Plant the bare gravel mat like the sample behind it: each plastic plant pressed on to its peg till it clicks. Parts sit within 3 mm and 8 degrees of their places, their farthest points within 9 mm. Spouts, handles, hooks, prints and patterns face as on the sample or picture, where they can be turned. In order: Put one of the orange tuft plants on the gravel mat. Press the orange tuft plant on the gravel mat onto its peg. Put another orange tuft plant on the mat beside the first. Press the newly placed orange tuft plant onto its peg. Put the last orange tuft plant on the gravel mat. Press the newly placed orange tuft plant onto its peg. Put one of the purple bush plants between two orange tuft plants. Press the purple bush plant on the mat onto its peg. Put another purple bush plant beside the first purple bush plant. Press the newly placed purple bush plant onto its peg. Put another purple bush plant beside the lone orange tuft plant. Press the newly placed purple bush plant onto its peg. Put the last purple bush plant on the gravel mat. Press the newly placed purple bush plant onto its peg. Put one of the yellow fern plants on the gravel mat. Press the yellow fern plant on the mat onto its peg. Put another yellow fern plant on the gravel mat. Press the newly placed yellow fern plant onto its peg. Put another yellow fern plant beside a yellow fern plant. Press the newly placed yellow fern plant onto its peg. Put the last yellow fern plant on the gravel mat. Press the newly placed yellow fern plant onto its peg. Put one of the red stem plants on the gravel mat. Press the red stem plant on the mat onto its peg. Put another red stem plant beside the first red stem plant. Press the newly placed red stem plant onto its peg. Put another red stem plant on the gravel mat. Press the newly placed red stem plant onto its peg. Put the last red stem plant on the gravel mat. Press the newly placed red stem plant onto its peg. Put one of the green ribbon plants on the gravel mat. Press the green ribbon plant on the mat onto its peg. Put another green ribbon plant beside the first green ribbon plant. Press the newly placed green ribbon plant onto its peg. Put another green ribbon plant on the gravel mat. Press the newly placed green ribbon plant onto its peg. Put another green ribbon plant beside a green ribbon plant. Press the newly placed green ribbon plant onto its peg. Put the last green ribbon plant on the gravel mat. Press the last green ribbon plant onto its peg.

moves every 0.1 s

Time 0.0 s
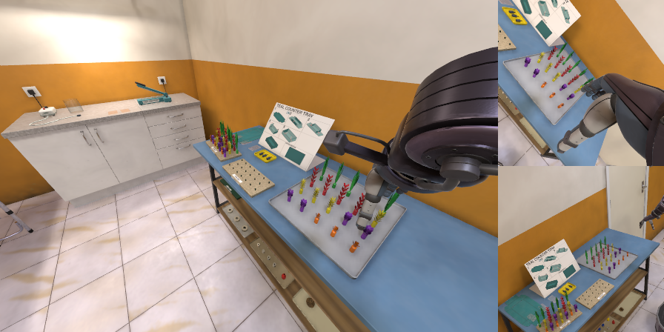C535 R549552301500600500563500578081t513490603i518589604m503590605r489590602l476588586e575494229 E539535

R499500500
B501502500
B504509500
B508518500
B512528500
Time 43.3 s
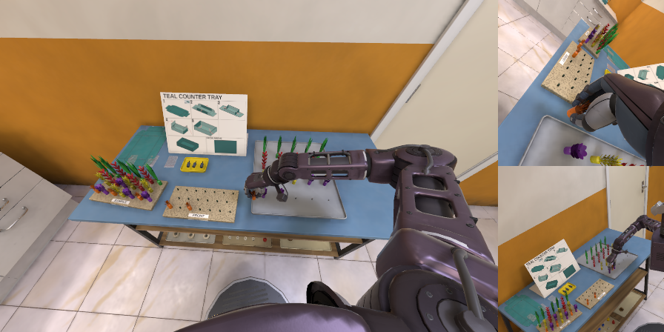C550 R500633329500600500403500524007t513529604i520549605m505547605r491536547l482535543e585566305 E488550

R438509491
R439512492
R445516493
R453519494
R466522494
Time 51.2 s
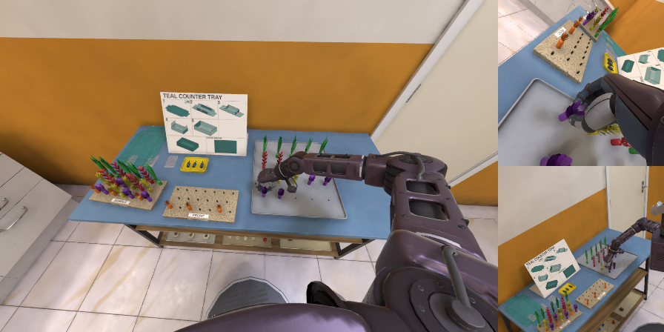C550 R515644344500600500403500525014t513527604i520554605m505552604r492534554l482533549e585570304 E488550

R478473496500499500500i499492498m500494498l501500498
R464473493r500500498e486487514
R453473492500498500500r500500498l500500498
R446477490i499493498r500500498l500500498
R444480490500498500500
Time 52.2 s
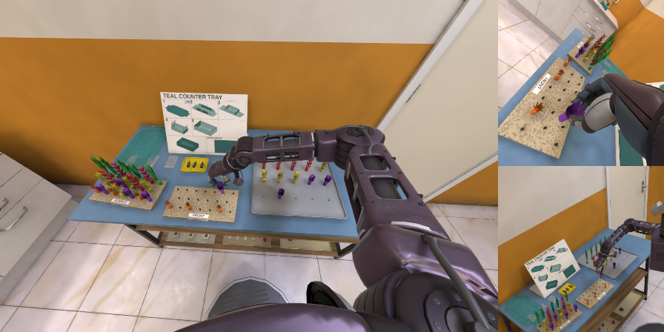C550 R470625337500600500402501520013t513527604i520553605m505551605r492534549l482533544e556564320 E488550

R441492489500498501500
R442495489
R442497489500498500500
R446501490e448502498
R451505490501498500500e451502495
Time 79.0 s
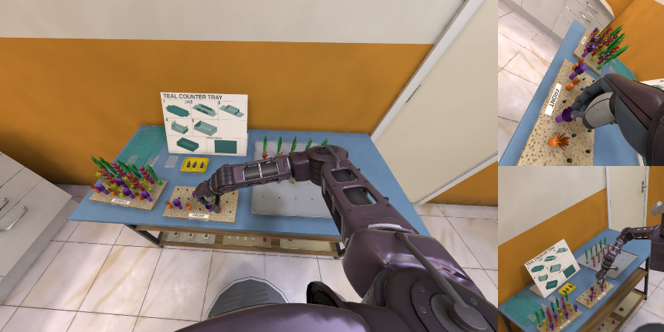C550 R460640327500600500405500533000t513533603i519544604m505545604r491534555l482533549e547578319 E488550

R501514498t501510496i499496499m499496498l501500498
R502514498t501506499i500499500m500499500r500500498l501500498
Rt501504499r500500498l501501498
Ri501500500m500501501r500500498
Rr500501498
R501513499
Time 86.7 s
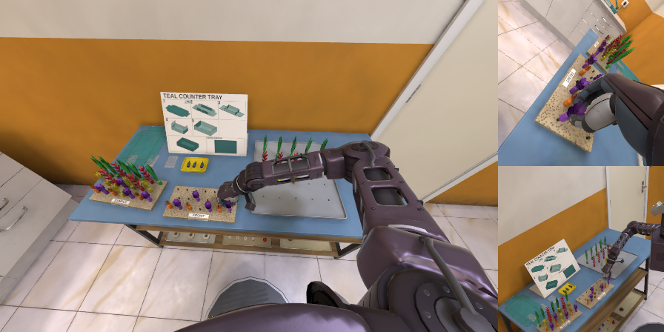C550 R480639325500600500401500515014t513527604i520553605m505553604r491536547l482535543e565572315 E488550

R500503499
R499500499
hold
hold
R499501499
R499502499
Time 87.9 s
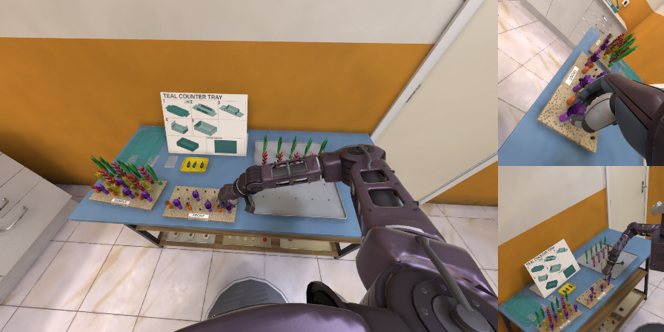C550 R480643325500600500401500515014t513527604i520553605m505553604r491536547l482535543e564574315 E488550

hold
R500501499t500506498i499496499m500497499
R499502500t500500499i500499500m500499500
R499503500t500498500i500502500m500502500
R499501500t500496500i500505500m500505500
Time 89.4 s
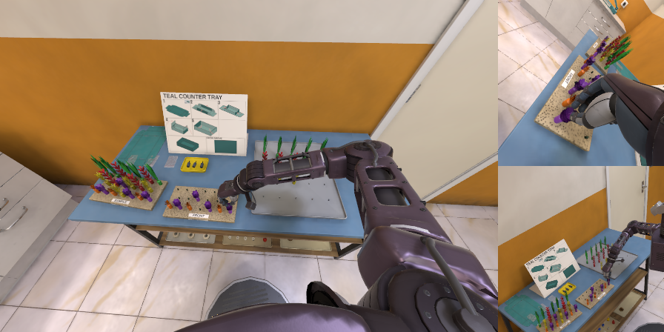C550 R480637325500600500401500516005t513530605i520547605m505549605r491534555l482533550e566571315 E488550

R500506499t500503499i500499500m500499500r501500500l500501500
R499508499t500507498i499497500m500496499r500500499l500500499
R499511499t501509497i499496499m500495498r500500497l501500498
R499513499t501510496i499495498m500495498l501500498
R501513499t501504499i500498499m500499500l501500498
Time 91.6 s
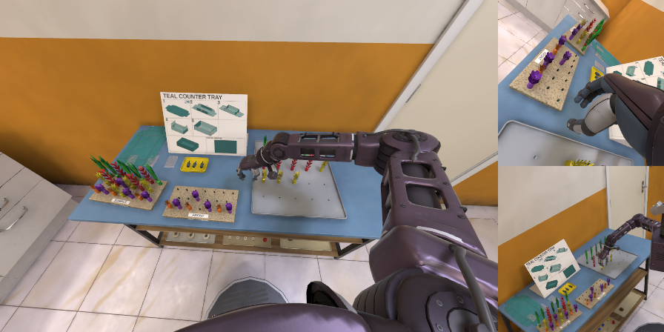C550 R500626346499600500405500530028t513519604i520559606m505559605r492533555l482533550e577561311 E488550

R536498540500508499500
R532503536501507499500
R528508530501506499500e502504498
R521511523501505500500e499506500
R515514516500504500500e498507500
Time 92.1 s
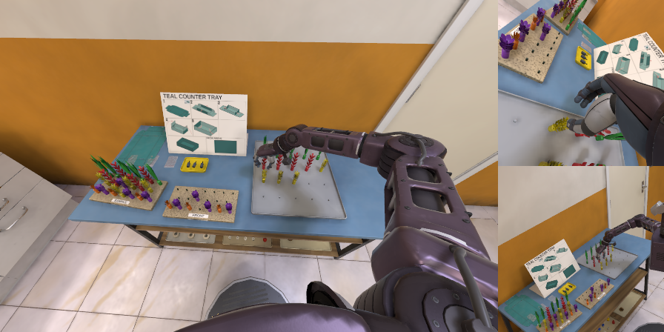C550 R514629362500600500408500540028t513519604i520560606m505559605r492533555l482533550e580563309 E488550

R507514509
R503511504
R500506500
hold
hold
hold
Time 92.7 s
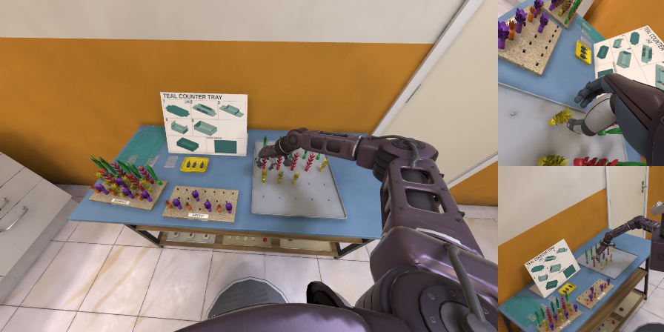C550 R516633364500600500409500541028t513519604i520560606m505559605r492533555l482533550e579566310 E488550

R499507498
R500515498
R500519498
R500517498t500505500i500494500m500496500
R499511498
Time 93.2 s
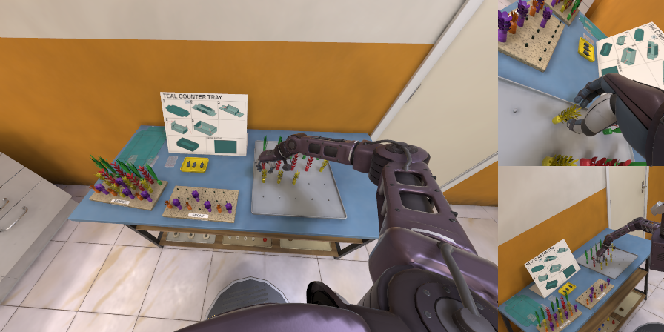C550 R516639363500600500409500541026t513520604i520559606m505559605r492533555l482533550e577569309 E488550

R499507499i500494500m500496500
Rt500504500i500495500m500496500
R499501499t500503500m500496500
Rt500503500m500496500
R499498499t500503499i499497499m500499499
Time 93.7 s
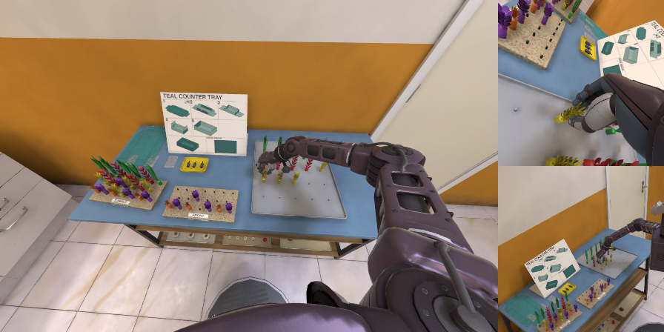C550 R516641363500600500409500541016t513524605i520552606m505553605r492533555l482533550e577570310 E488550

R499492499t500508498i499496499m500498499r500501498l500500498
R497484498t501510497i499495498m500498498r500500497l501500498
R488476496t501511497i499494498m500496498
R476471493m500495498r500500498l501501498e496481507
R461472489i499493498r500500498l501500498
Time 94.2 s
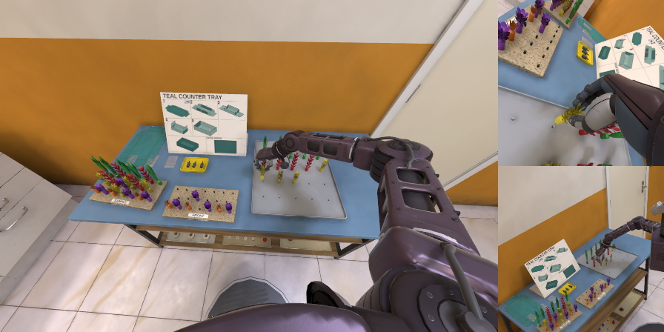C550 R512633362500600500409500541014t513526604i520551605m505553604r492533552l483533548e577566311 E488550

R450474486r500500498
R444478485t501511497r500500498l500500498
R442480485r500500498l500500498
R441484484t502512497m500495499r500500498e464489516
R441486484r500501498l500500498e460491515
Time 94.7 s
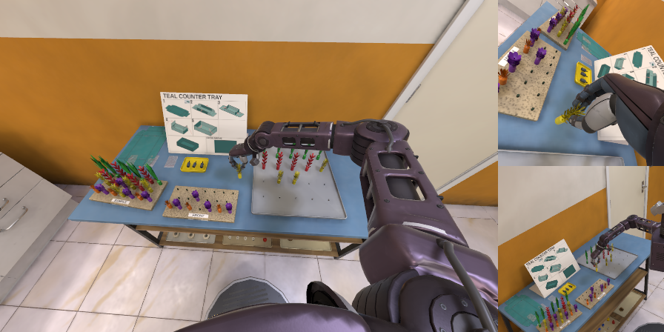C550 R486623356500600500409500541014t512526604i520551605m505553605r492533549l482533545e564559318 E488550

R441488483t502512496i499493498e458494513
R441489483m499494498l500501499e454497511
R440491483t502513496r499501499e453498508
R441492484m499494497e451499505
R439494484l500501499e447500502
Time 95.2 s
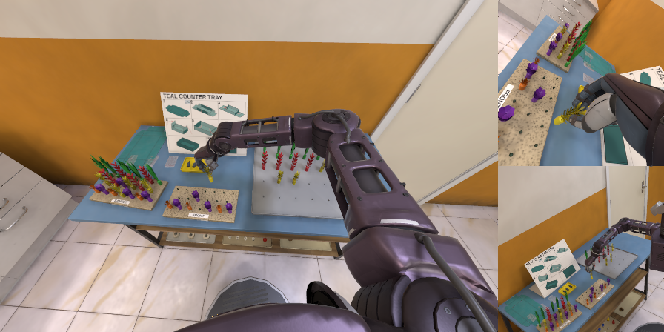C550 R458618349500600500409500541013t513526604i520551606m505553605r491535548l482534544e542557323 E488550

R440496484e447501498
R443501484e446504495
R447504485i498492497r500501499l500501500
R455508487
R464511490
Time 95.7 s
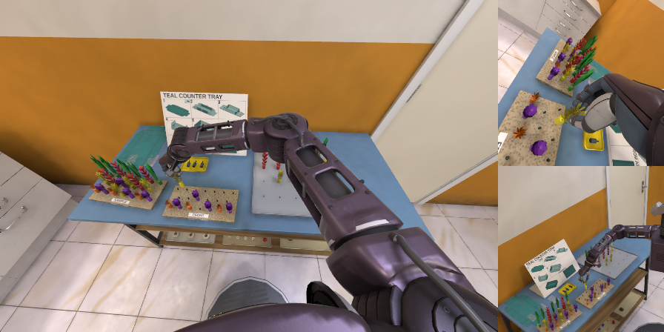C550 R431618342500600499409501541013t513526604i520551605m505552605r491536547l482535543e517559321 E488550

R478519493e477522490
R489524496e489529491
R496528498e496532491
R499527499e498530491
R500522499e498523493
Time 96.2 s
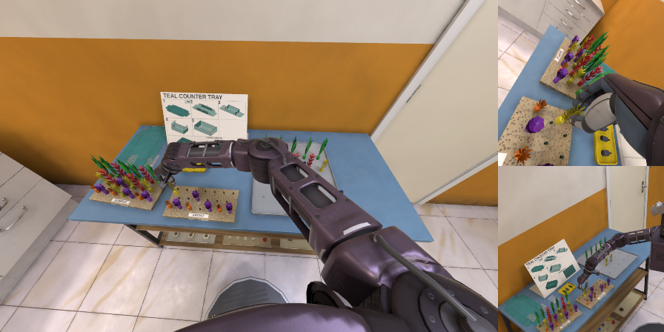C550 R425630341500600499409500541013t513526604i520551605m505552605r491536547l481535543e510572316 E488550

R500515499e499515495
R500508499e500508497
hold
hold
hold
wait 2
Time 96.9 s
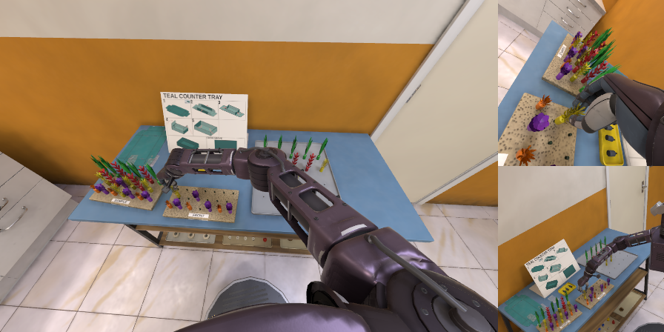C550 R425634341500600500409500541013t513526604i520551605m505552605r491536547l481535543e510576315 E488550

R501499499
hold
hold
hold
R498500498
R496501498
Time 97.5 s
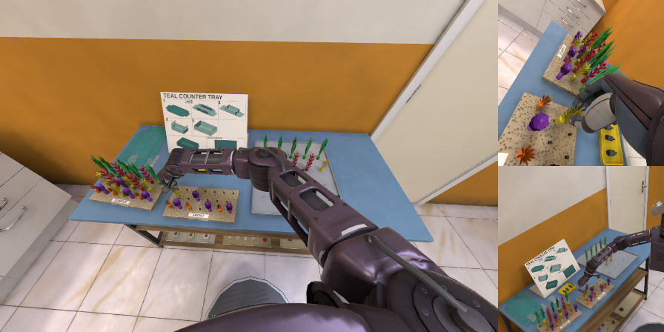C550 R425634341500600500409500541013t513526604i520551605m505552605r491536547l481535543e510576315 E488550

R496502498
R498503498
R500505499t501513496m500495498
R500507499
R500505499
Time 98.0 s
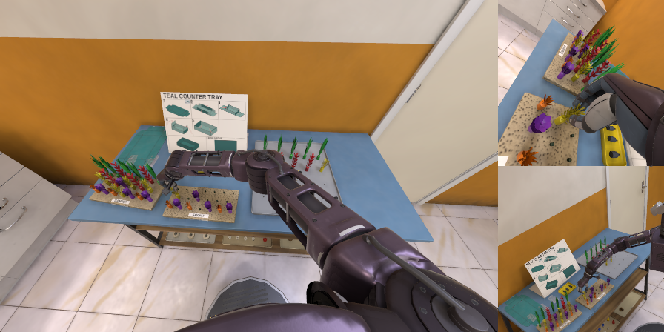C550 R424637340500600500409500541013t512526604i520551605m505552605r491536547l481535543e509577314 E488550

R500503498
hold
hold
hold
R500500500t501506498i500496499m500498499
R501501500t501500500i500499500m500499500
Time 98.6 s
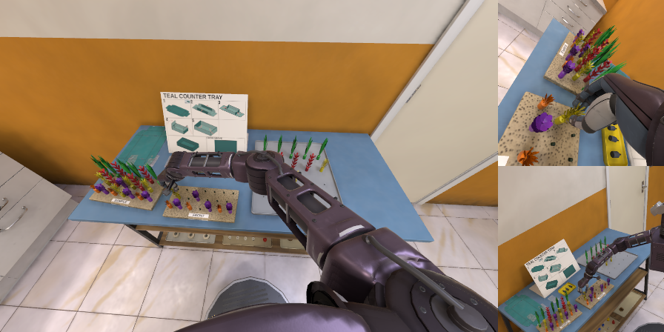C550 R425637340500600500409500541014t512525604i520551605m505553605r491536547l481535543e509578314 E488550

R502501500t500498500i500502500m500502500
R502499500t500496500i500504500m500504500
R501494500t500495500i500509500m500507500r500500501l500500501
R500489500t500504500i500498500m501497500r500498509l501497507
R500485498i500494500m501496501
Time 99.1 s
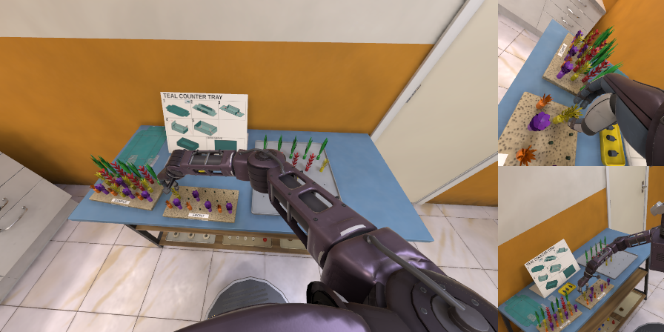C550 R425635341500600500409500541020t512523604i520555606m505556605r491534551l482533546e510577314 E488550

R501484497i500493499m500496500
R501487498t500505500i500494499m500495500l500500502
Rt500504500m500495500
Rm500495500
Rt500501500i499500500m500499500
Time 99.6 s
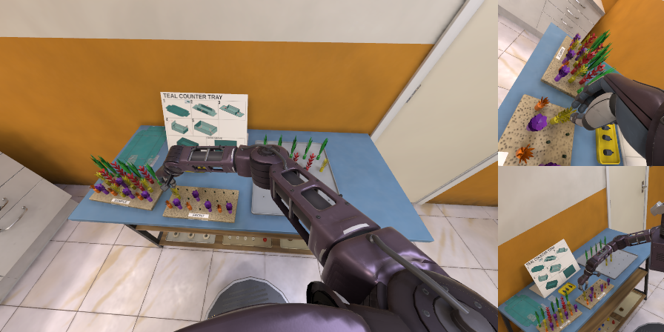C550 R426631340500600500409500541005t513530604i520547605m505548605r491534556l482533550e511575315 E488550

R500502499t500505499i499498500m500498499r500500499
R500504499t500502500i500500501m500499500r501500500
R500507499t500504499i500499500m500497499
R499509498t500499500m500501500
R500512498t500500501m500500501
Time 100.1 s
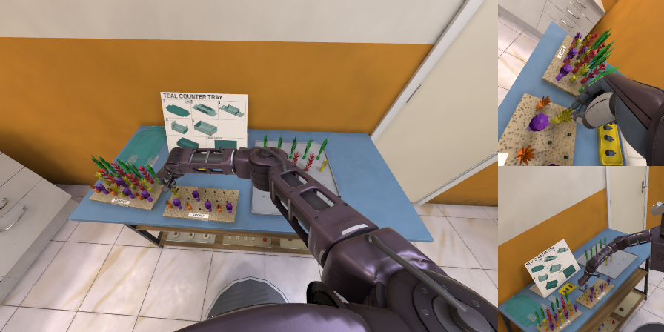C550 R425633340500600500409500541000t513533604i520546605m505545603r492534555l482533550e510576315 E488550

R501514499t500499501i500501500m500502502r499500500
R501513500
Rm500503503
Rt500498501i501501501m501504504
hold
Rt500498501m501505504
R501510500i500499500m501506504
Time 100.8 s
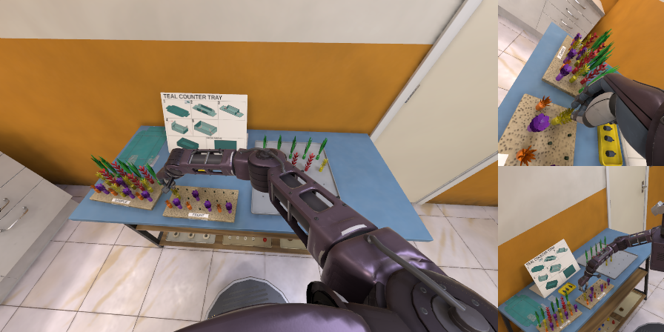C549 R425634341499600501409499541001t513533604i521547606m505544604r491534555l482533550e509577315 E488550

R501503500
R502495500t500485501i499511500m500520504
R505488501t500481500i499512500m500524503
R515482502t500486499m500523501e519488510
R530478505500499500500t500496499m500504498e532484515
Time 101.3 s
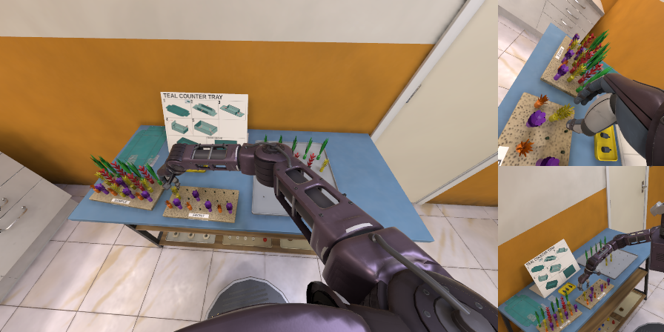C550 R429629341500600500409500541033t513517605i520558606m506568607r491534555l482533550e514574317 E488550

R545479509500498500500m500495498
R555483511500497500500t500502500m500492499
R560488512500497500500
R561491512500497500500
R562493512500497500500m500499500e557490500
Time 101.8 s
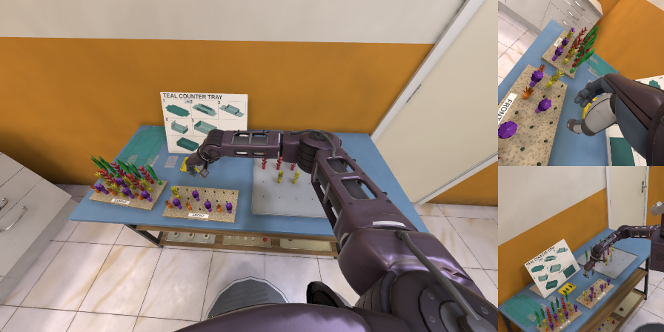C550 R456622347499600500407499537028t513519604i519559606m506560605r491534555l482533550e539569322 E488550

R562495512500497499500e554490496
R562497512499497499500
R561499512499497500500
R561499512500497500500
R560500512500497499500
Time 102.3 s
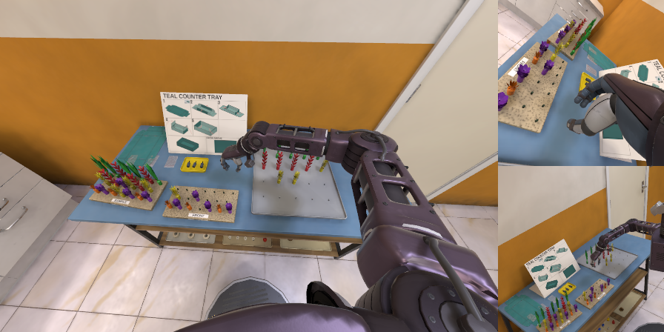C550 R486621353499600500405499532028t513519604i519559606m506560605r491534555l482533550e564567317 E488550

R561502512500497499500
R561504512500497500500
R560506512500497500500e532499481
R560507512500497499500
R556510511500497499500
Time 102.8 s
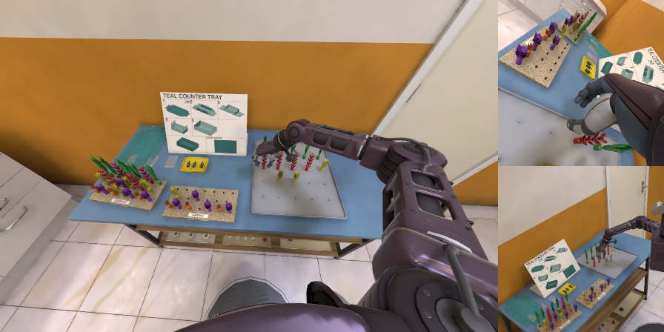C550 R516623359500600500404500527028t513519604i519559606m506560605r491534555l482533550e581566308 E488550

R551512510
R542514508500498500500
R532515506
R521515504500498499500
R511514502500499499500
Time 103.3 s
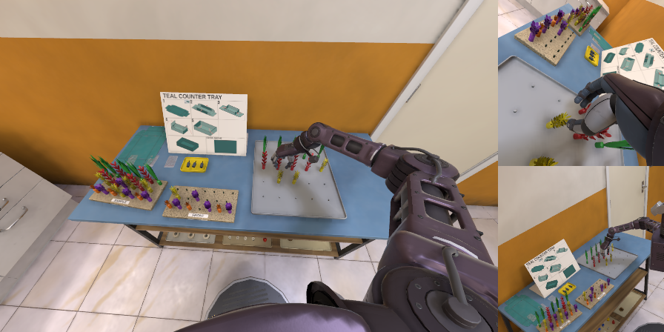C550 R533630362500600500403500524028t513519604i519559606m506560605r491534555l482533550e586570303 E488550

R504510500
R500505499
hold
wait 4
R499499499
R498499499
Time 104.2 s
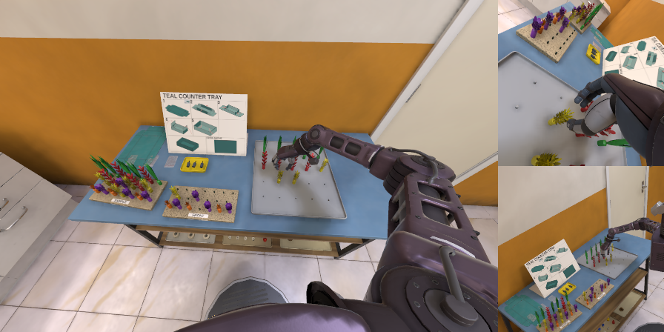C550 R533633363500600500403500524028t513519604i519559606m506560605r491534555l482533550e586571303 E488550

hold
hold
hold
R500507499
R501515499
R501519498
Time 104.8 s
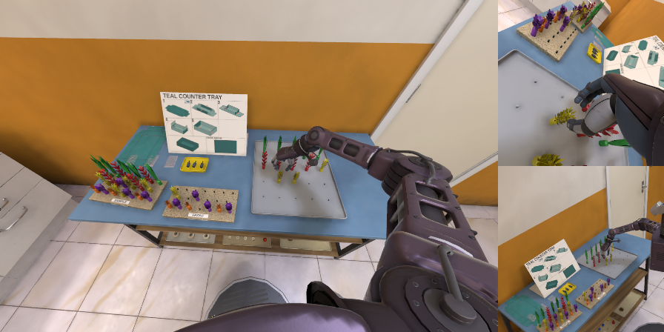C550 R534635363500600500403500524028t513519604i519559606m506560605r491534555l482533550e585572303 E488550

R500517498t500505500i500493500m500495500
R499512499e497503501
R499507499i500493499m500495500
Rt500504500m500495500
Rt500504500m500495500
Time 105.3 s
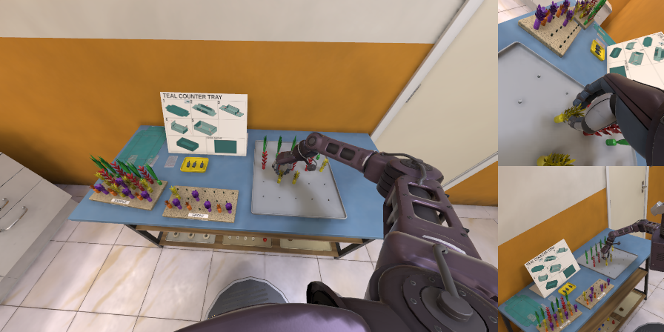C550 R534641362500600500403500524017t513523605i520552605m506554605r491534555l482533550e584574303 E488550

R499500499t500502499m500499499
R499499499t500506498i500496499m500498498r500500499l500500499
R499492499t501509497i500495499m500497498r500500497l501500498
R497483498
R489475495i499495499m499496499l501501498
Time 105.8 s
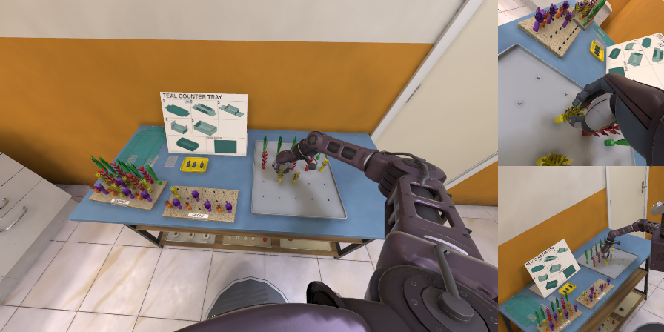C550 R533638362500600500403500524014t513525604i520551605m506553605r491534553l482533548e584573303 E488550

R478472490i499494498r500500498l501500498
R464473485t501508498m499495498r500500498
R454474481t501509498r500500498l500500498
R448477478t501510497i499494498r500500498l500500498e491489510
R446480476t501512497m500495498r500500498e487489513
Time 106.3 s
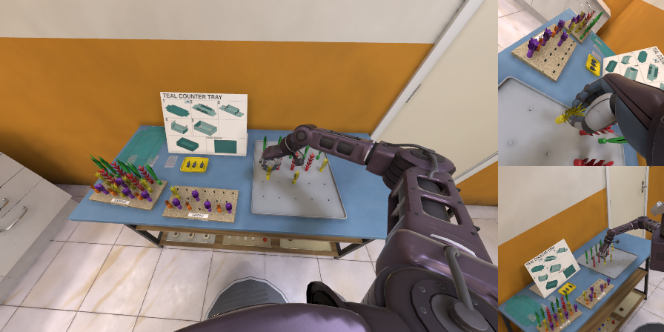C550 R516626355500600500403500524013t513525604i520550605m505552605r492534551l482533546e584568305 E488550

R445483476i498493498r500500498l500500498
R445486476r500501498
R444487476l500501499
R445490477l500501499
R443491476
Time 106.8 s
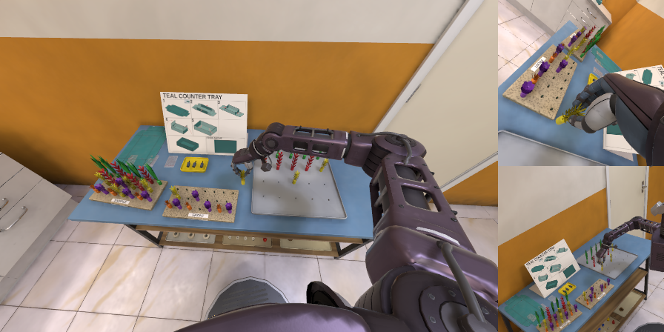C550 R490619345500600500403500524013t513525604i519550605m505552605r492534548l482534544e572565313 E488550

R443493476r500501499l500501499e461499517
R443495475e457499516
R445497476
R448500477
R452503479
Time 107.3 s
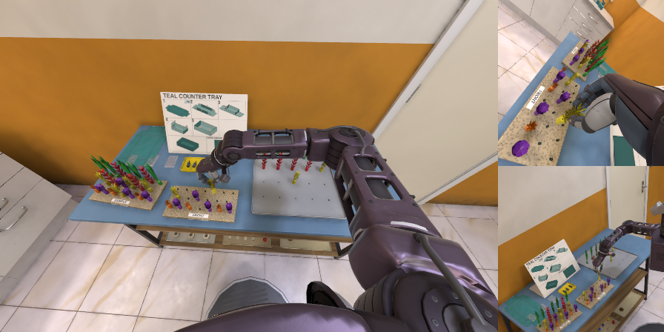C550 R463617334500600500403500524013t513525604i519550605m505552605r492535547l482535543e552566321 E488550

R459508482
R467513485
R479520491
R489525495
R497528498
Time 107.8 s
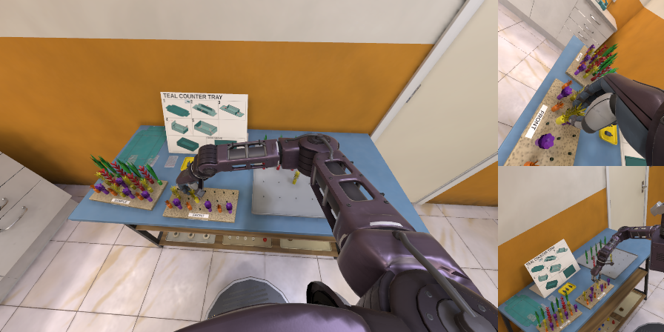C550 R450625328500600500403500524013t513525604i519550605m505552605r492535547l482535543e539572321 E488550

R500526498
R500521499
R500515499
R499508500
Re499497501
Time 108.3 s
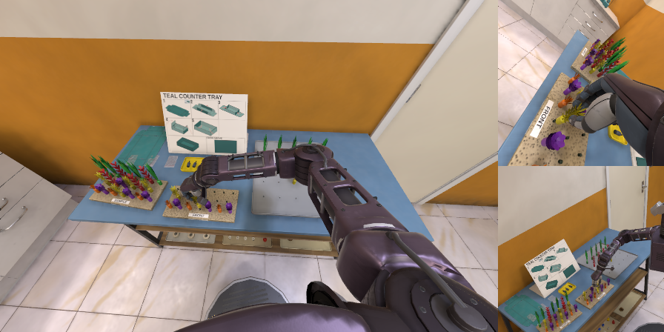C550 R449634328500600500403500524013t513525604i519550605m505552605r492535547l482535543e538578319 E488550

hold
hold
hold
R499500496
R499500494
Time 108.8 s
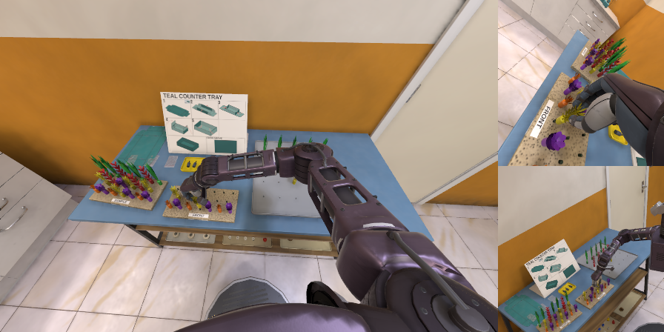C550 R449634328500600500403500524013t513525604i519550605m505552605r492535547l482535543e538577319 E488550

R499501494t500512496i499492497m501496499r500501499
R499503497
R499506498
R499508499
R499506499
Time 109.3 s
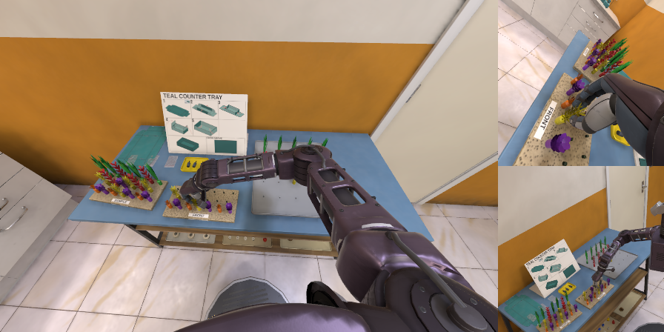C550 R449636327500600500403500524013t511526604i520550605m506553605r492536547l482535543e537578319 E488550

R500505499
hold
hold
Rt503512497
R500503500
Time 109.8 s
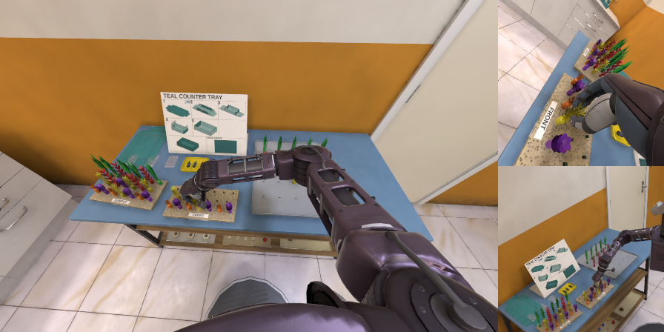C549 R449636327500600500403500524013t512525604i520549605m506552605r492536547l482535543e537579319 E488550

R500500500
R500497500
R500496500
R499495499
hold
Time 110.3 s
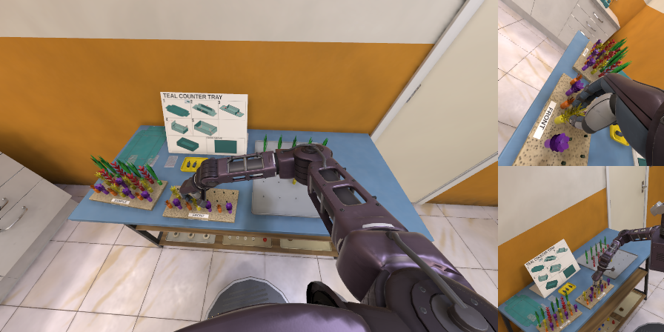C550 R449634326500600500403500524013t512525604i520550605m506552605r492536547l482535543e538578319 E488550

hold
R500499499
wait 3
R499500501t503513496m499495498
R499501503
R499502503
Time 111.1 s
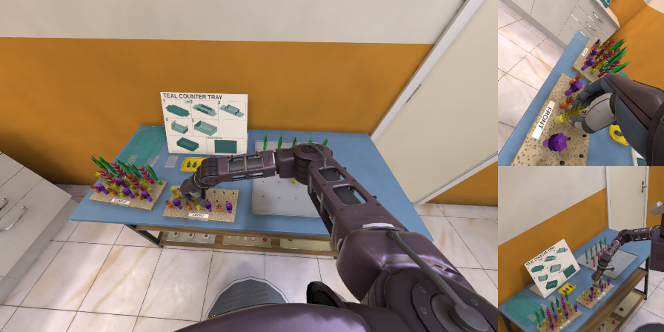C550 R449634328500600500403500524013t513525604i520550605m505552605r492536547l482535543e537577319 E488550

R499503501
R499506499
R499508498
hold
hold
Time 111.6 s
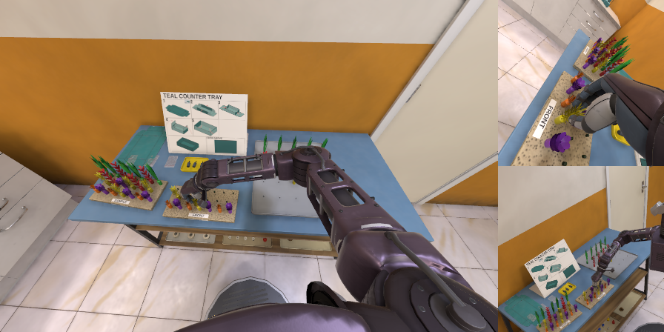C550 R449637328500600500403500524013t513525604i520550605m505552605r492536547l482535543e537579319 E488550

hold
R500501500t502509498i499494498m500497499
R500503500t501503499i500498499m500499499
R501502500t500499500i500501500m500501500
R500499500t500497500i500503500m500503500
R500494500t500495500i500505500m500505500
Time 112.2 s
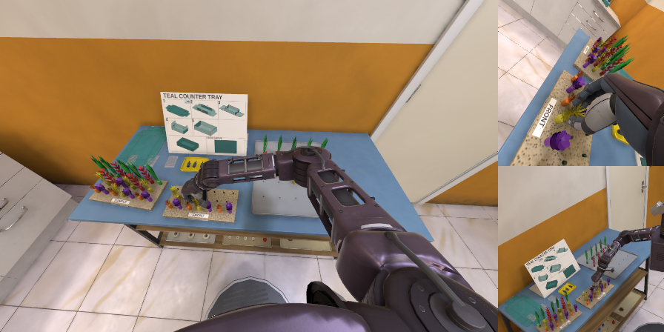C550 R449637328500600500403500524017t513523604i520552605m505554605r492536547l482535543e537579319 E488550

R500489499t499502500i500499500m500499500r500498509l501498507
R500485498t500508499i499496499m500496499r500498508
R501484498t500514497i499492498m500492498r500499504l500499504
R500488498t500504500i500496500m500496500r500500503l500500503
R500493499t499501501m500497501
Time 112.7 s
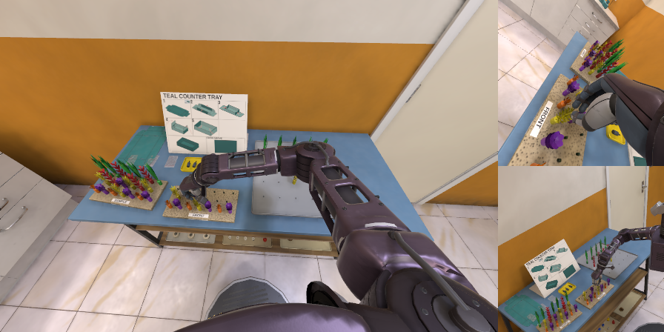C550 R450631328500600500403500524005t513531603i520548604m505549604r492534554l482533549e538576320 E488550

Ri500499502m500498502
R499500499t500501501
R499502499t500502500i500499500m500499500
R500504499t501508498i499496498m500496498r500500499l500500498
R500507499t500502500i500500499m500499499r499500500l500500499
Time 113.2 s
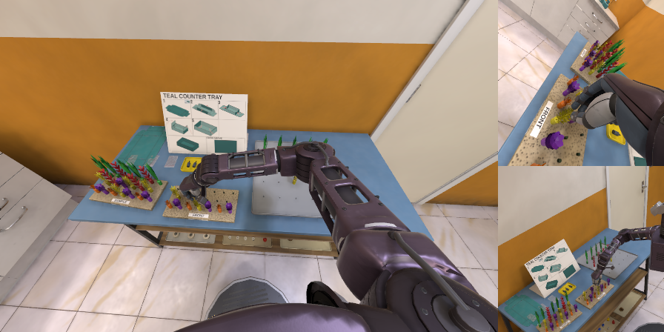C550 R450632328500600500403500524000t513533604i519545605m505546605r492534555l482533550e538576320 E488550

R500510499i500501500
R499512499m500501501l500500501
R500514499
R501514499t500499500i501504502m500502502
R501514499i502506502m501504502
